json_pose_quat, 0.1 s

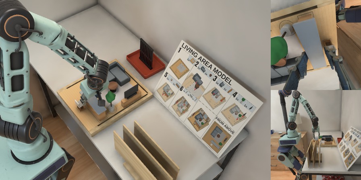R 339 60 97, 3 36 -93, -99 10 0, 52. Base. Camera -66 -618 1143, 43 43 -79, 72 -70 1
{"arm": {"position": [0.339, 0.060, 0.097], "rotation": [0.136, -0.659, 0.729, 0.125], "gripper": 0.052}, "base": [0.000, 0.000, 0.000]}

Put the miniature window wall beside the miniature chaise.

{"arm": {"position": [0.339, 0.059, 0.101], "gripper": 0.053}}
